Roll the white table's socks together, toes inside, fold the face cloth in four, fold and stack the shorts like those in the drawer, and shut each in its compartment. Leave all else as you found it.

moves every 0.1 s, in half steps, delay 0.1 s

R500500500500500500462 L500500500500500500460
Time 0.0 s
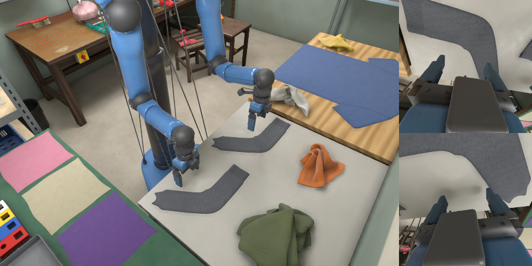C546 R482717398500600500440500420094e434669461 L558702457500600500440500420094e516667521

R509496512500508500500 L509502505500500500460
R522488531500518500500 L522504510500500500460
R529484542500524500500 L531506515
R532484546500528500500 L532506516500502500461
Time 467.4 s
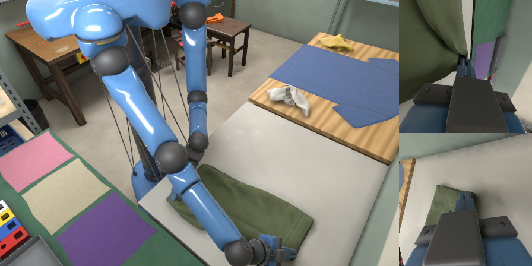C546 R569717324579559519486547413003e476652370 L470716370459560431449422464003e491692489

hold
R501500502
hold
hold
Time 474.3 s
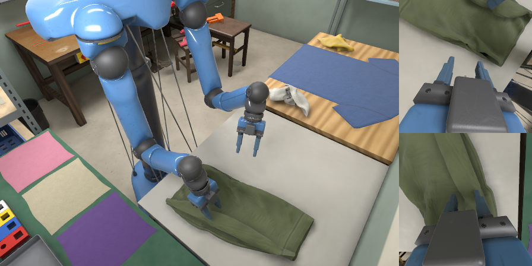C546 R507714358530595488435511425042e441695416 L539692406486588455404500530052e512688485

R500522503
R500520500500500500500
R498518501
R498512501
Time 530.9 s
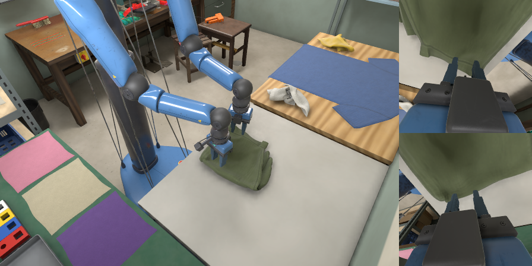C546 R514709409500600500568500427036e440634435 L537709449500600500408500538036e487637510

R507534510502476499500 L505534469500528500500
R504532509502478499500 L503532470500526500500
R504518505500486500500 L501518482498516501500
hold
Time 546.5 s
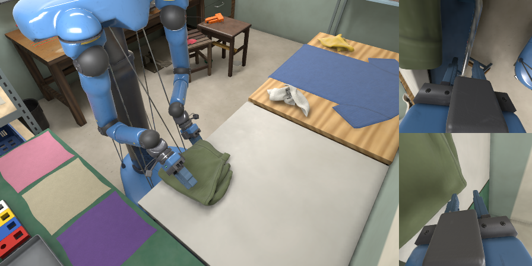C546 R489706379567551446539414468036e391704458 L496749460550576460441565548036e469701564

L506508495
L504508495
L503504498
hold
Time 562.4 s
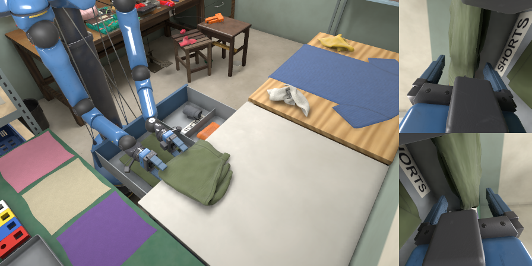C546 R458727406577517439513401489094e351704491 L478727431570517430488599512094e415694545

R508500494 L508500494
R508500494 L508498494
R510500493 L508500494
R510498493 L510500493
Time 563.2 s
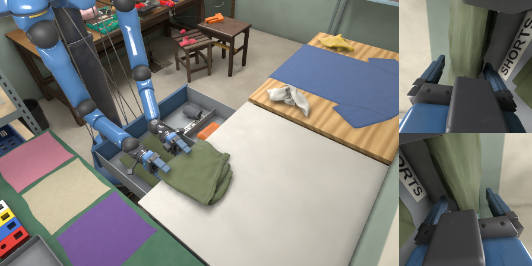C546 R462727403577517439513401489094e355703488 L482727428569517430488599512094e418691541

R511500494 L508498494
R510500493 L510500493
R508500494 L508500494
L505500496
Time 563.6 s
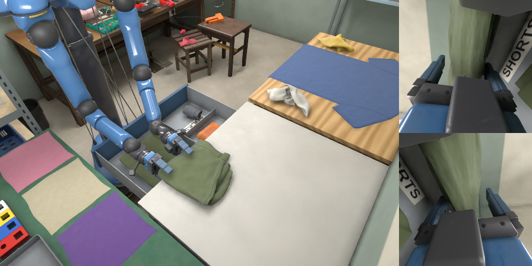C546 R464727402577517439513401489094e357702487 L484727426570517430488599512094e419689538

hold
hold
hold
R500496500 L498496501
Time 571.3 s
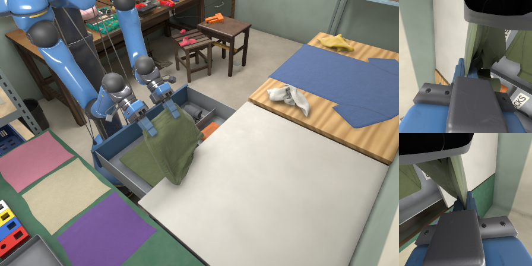C546 R454672412558567453552426459009e376692472 L473672435550567445449574543010e422680529

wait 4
R497482502501500502500 L497482502
R495464504 L494466505503500500500
R495458504502500503500 L494458505
R495460504 L494458505
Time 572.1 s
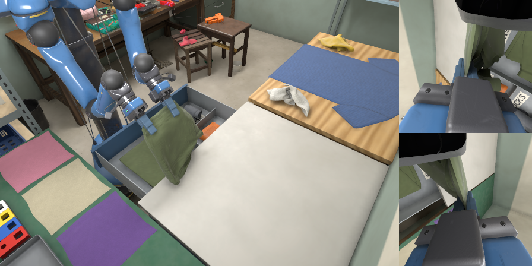C546 R453669412557567453553426458009e378690471 L472669436550567446449574544010e423679527

R494466505502500503500 L492464506501500502500
R492470506 L492470506
R492472506501500502500 L492474506501500502500
R492478506501500502500 L492476506502500503500
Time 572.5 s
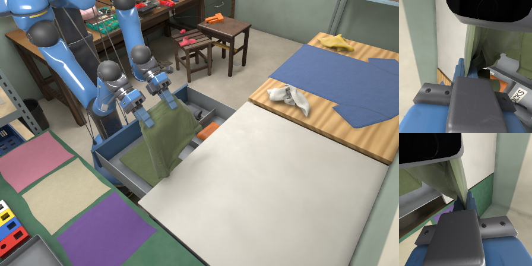C546 R452661413556569454554428457009e383686468 L471661437550568446448573545010e423675524

R495498504502500503500 L495496504
R498520501 L497520502502500503500
R500532500502500503500 L498532501
R498532501 L500532500501500502500
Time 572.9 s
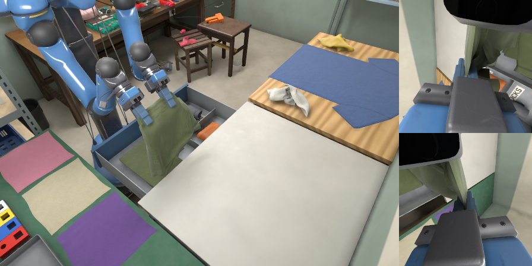C546 R451661414555570455555429456009e383686467 L470661437548570447447571546010e423675523

R498530501503500500500 L500530500502500503500
R500530500504500502500 L501530502
R501536502504500505500 L501534502504500502500
R503538500504500505500 L503540500505500504500
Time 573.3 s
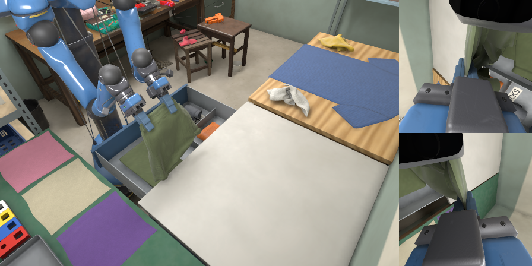C546 R451668414554572457557431455009e380688469 L470668437547571448445570547010e423677526

R503540498504500505500 L504540499505500506500
R503540498504500505500 L504540499505500506500
R503540500505500506500 L504540499504500505500
R503540500505500506500 L503540500504500505500
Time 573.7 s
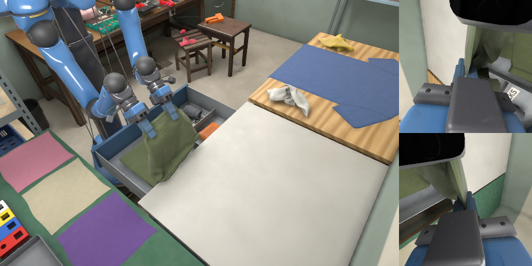C546 R452677413551575458559434453009e378690471 L471677437544575451443566549010e423679528

R504540499504500505500 L503538500504500505500
R504538499505500504500 L503538500505500506500
R500522500 L502522499
L500506500
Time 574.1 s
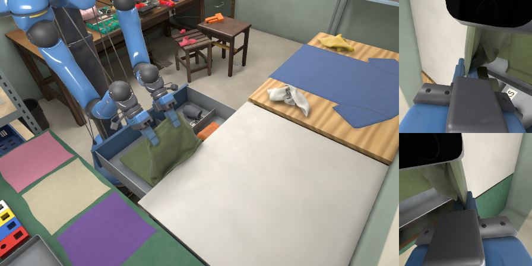C546 R453686413548579461562439451009e376692473 L472687437541578453440562551010e424680529

R498498501
hold
hold
hold
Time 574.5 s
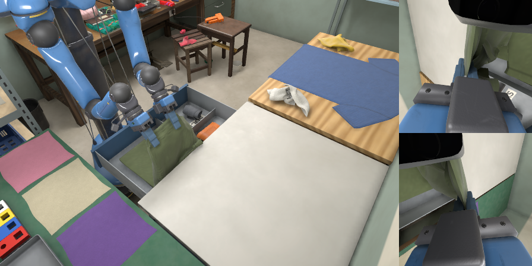C546 R453687413548579461562439451009e376692473 L472687436541578454440562551010e424680529

hold
L498496501
hold
hold
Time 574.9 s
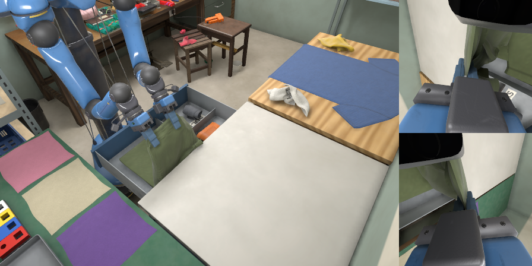C546 R453687413548579461562439451009e376692473 L472687436541579454440562551010e424680529

hold
hold
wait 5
R501510512502500503500 L501512512502500503500
R502522523502500506500 L502524523504500505500
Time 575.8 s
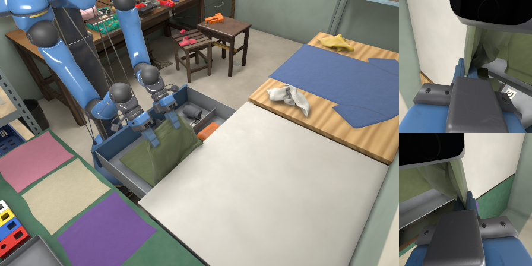C546 R453688413547579462562439451009e376692473 L472687437541579454440561551010e424680529

R503528528503500508500 L503528528505500506500
R501528529505500506500 L503526528505500506500
R497530530504500505500 L498528531505500506500
R491530532504500505500 L492530533504500505500
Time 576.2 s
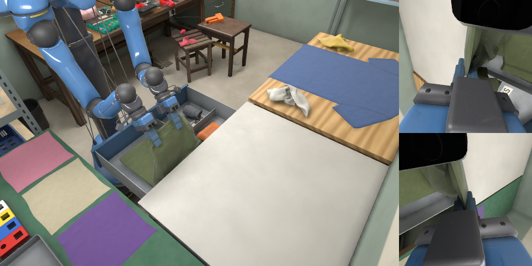C546 R454694420543582464565443449009e375693476 L472694443537582457437557553010e424683533

R489530533505500504500 L489532533504500505500
R491530534505500504500 L491530534504500505500
R491532534505500506500 L491530534504500505500
R489532533505500506500 L489532536505500506500
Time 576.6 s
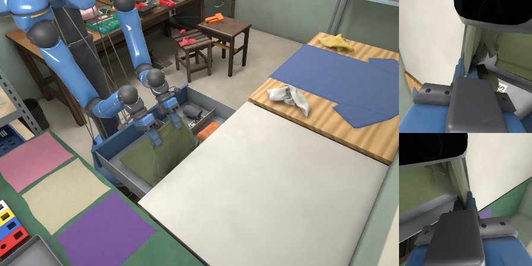C546 R452701427541585466566447447009e372696481 L470701450534584459435553555010e423688539

R485534536505500506500 L485534536505500506500
R481536539505500506500 L483534537506500505500
R481536539506500508500 L481536539508500507500
R480536537508500507500 L480536537506500508500
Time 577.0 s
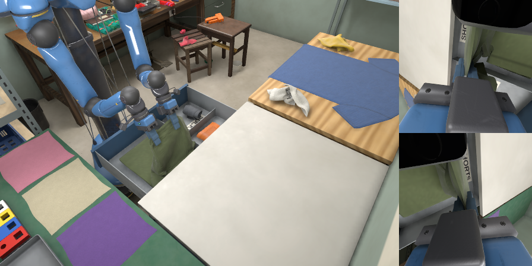C546 R448709435536588469569452446009e368699485 L467709458531587462433548557010e421693545

R480536537508500507500 L480536537506500508500
R481536539506500508500 L481536539506500508500
R479534535506500508500 L479534535506500508500
R474532532505500506500 L475530533506500505500
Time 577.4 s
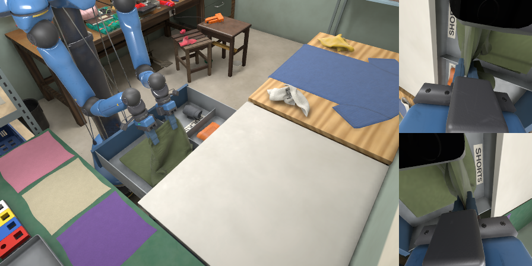C546 R444717443531591473571459443009e363701489 L463718466525590466430542559010e418697552

R472530533505500506500 L472528533506500505500
R472530533506500505500 L472530533505500506500
R472530533506500505500 L472530533505500506500
R475528531505500506500 L475528531505500506500
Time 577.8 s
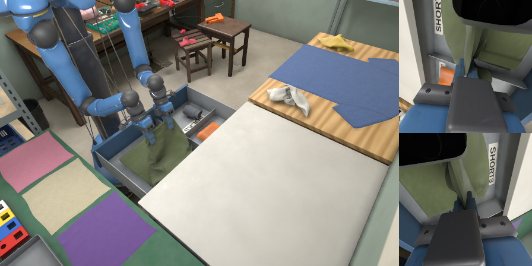C546 R438725450528593477573464442009e356703493 L457724474521593469429537560010e415700559

R486516518 L484516519
hold
hold
hold
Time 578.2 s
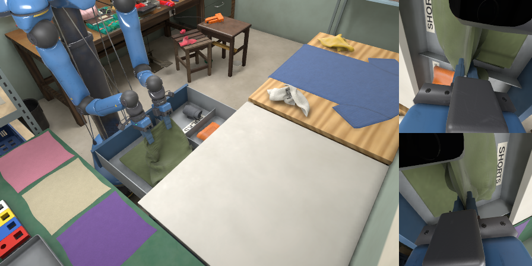C546 R435727454526594478574466441009e353704495 L454728477519594470428534561010e413701563

hold
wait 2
R498500501
hold
hold
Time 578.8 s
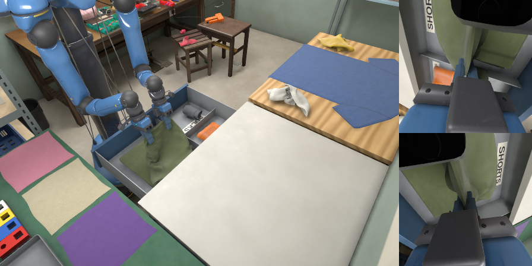C546 R435728454526594478574466441009e353704495 L454728477519594470428534561010e413701563

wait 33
R482508513502500503500 L482510513504500505500
R465518526505500506500 L465520526506500508500
R458524534508500507500 L458522534508500507500
R459522533508500507500 L459520533508500507500
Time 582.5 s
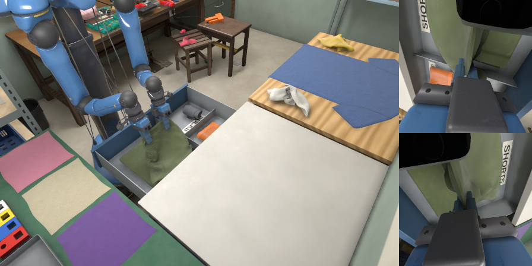C546 R432730456523595479574469441009e350705497 L450730479517595472427531561010e412702565

R463524527506500508500 L462522526505500506500
R467526522506500508500 L465526521505500506500
R469526518506500505500 L470526520505500506500
R470524517505500504500 L470522517505500506500
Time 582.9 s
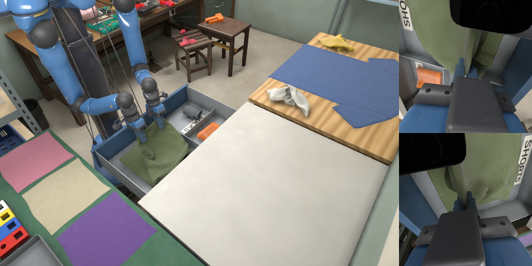C546 R423735462518597484576476440009e343705500 L442735485513596476426525562010e408704571

R481514511502500503500 L481514511
R494504505 L494504505
hold
hold
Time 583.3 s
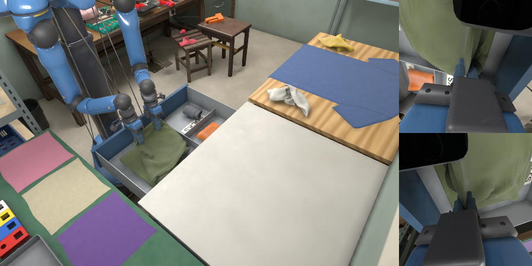C546 R419739465517598486576478439009e339705501 L438739488510597478425522563010e407704573

hold
hold
hold
hold
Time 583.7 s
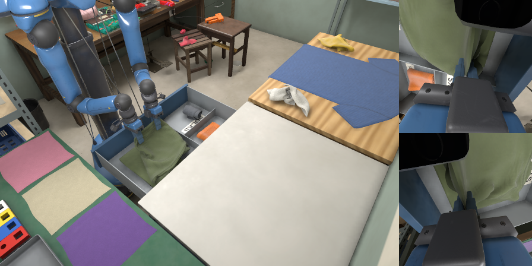C546 R419739465517598486576478439009e339705501 L438739488510597478425522563010e407704573

hold
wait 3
R494510499501500502500 L494510499
R492522499 L492522499501500502500
R492528499501500502500 L489528498
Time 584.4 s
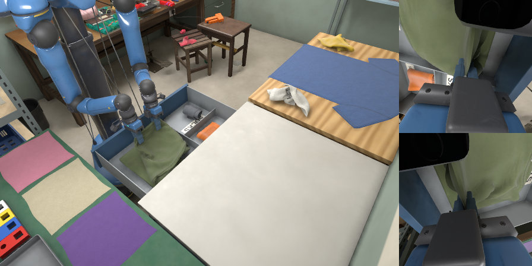C546 R419740465516598486576479439009e338705501 L438740488510597478425522563010e407704573

R490526497501500502500 L489526498501500502500
R487520492 L487520492
R486514488 L483516487
R482514486 L484512485
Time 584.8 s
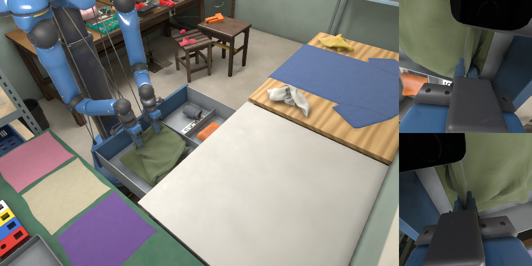C546 R417745464515598486577479439009e336705502 L435745487509597479425521563010e406704574

R481514484 L484512485
R483512483 L483512483
R484512485 L483512483500500503500
R483510483 L483508483
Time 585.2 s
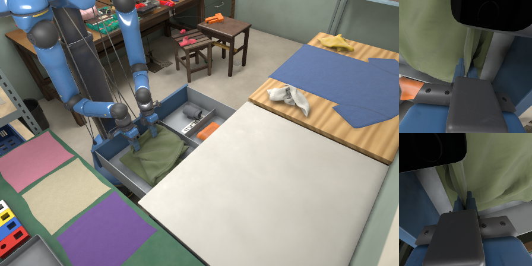C546 R413748460516598487577479439009e334705504 L431748483509597479425521563010e406704572

R483506480 L484506482
R483506480 L486504481
R483506480 L483504480
R483506480 L483504480
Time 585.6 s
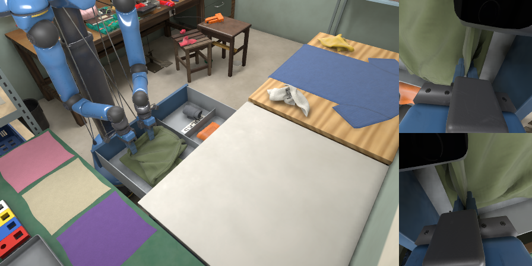C546 R409750457516598487577479439009e333705505 L428750479509597479425520563010e406703569

R483506480 L484506482
R483506480 L484506482
R483506480 L486504481
R488506487 L490502487
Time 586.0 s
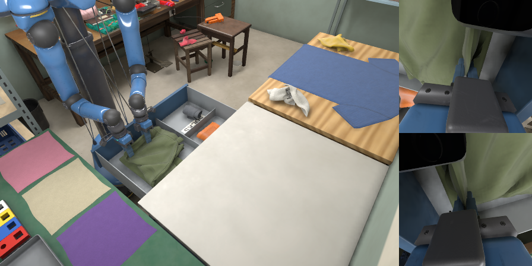C546 R406751452516598487577479439009e332705506 L424751475509597479425520563010e406703566

L496502495
hold
hold
hold
L500502500500500500530
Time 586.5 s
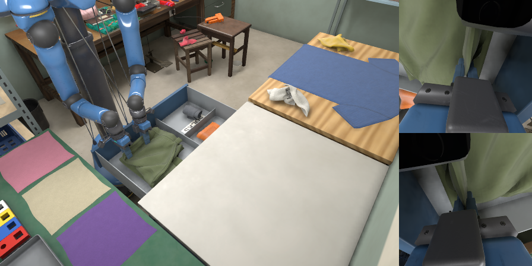C546 R405751451516598487577479439009e332705506 L423751474509597479425520563010e406702565

hold
hold
hold
hold
hold
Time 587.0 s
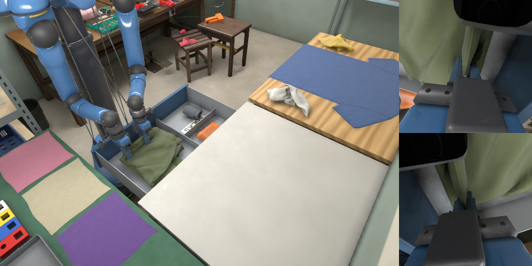C546 R405751451516598487577479439009e332705506 L423751474509597479425520563026e406702565

hold
hold
L499498498
hold
L498498501
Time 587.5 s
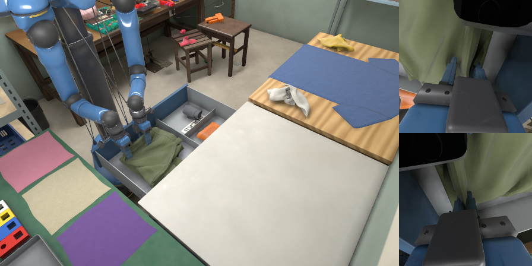C546 R405751451516598487577479439009e332705506 L423751474508597479425520563040e406702565

L498498501
L497488502
L495468506
L494456509
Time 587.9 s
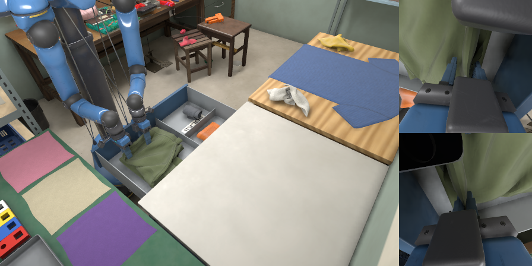C546 R405751451516598487577479439009e332705506 L422749474509597479425520563040e406702565

L494452509
L508456511502500496500
L536464515502500493500
L553470518503500490500
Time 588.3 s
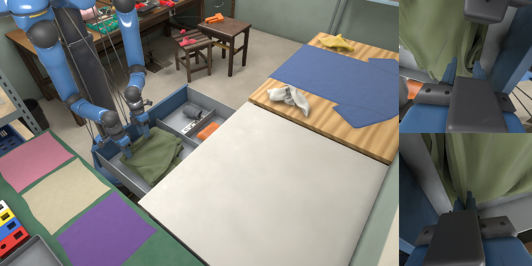C546 R405751451516598487577479439009e332705506 L424739477510597479426522563040e405703565

L559472519504500489500
L559470519503500490500
L559470519502500489500
L564476520502498489500
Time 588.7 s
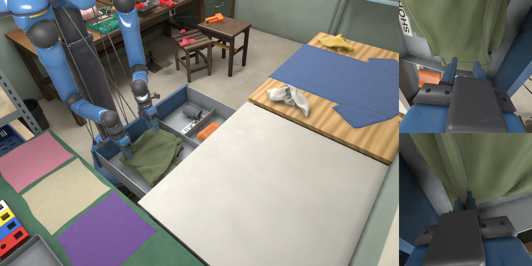C546 R405751451516598487577479439009e332705506 L437732481518597481427526564040e408702565

L573484525
L581490529500498497500
L584492530498496497500
L583492528498496497500
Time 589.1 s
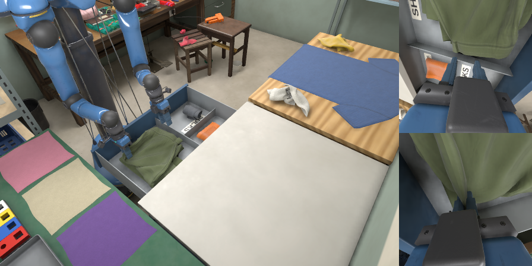C546 R405751451516598487577479439009e332705506 L454729487522596481427529562040e411702566

L583492528498496497500
L564494522
L530498510
hold
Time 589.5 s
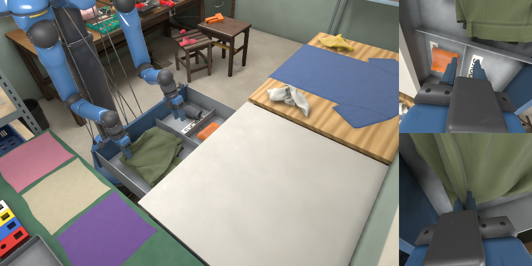C546 R405751451516598487577479439009e332705506 L469727493524595480426531560040e415702567

hold
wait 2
L499500498
hold
L499500498
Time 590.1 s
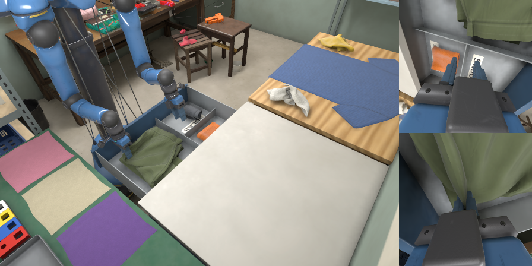C546 R405751451516598487577479439009e332705506 L469727493524595480426531560040e416702567

hold
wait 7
L500508463500512497520
L500516426500526493500
L500520413500530493500
